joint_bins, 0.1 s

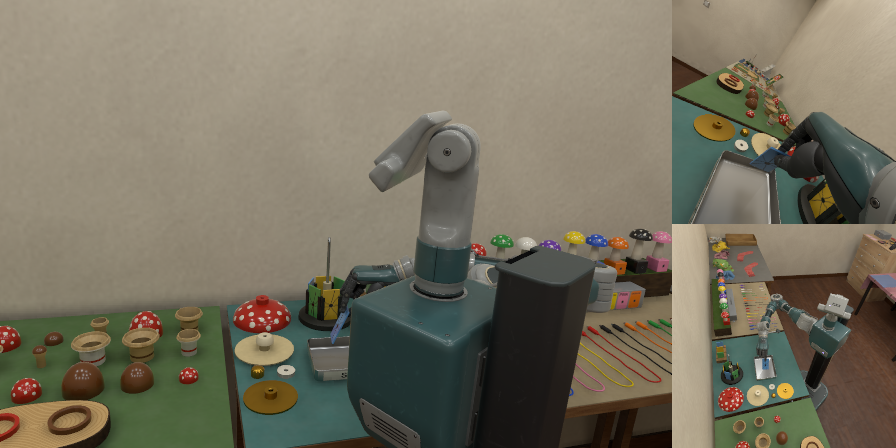R joints 119 105 -123 135 112 -29 -30, 401 -198 137, 31 40 -86, 62 60 50, 0, tips 15 40 125, 16 54 126, 6 44 69, -10 41 61, -21 40 55. Torso joints 591. Base. Camera -314 581 653, 67 -68 -29, -70 -71 5

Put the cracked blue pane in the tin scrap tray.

125 129 120 131 134 135 114 0 128 128 128 128 128 128 128 128 128 128 128 128 128 128 128 129 128 128 128
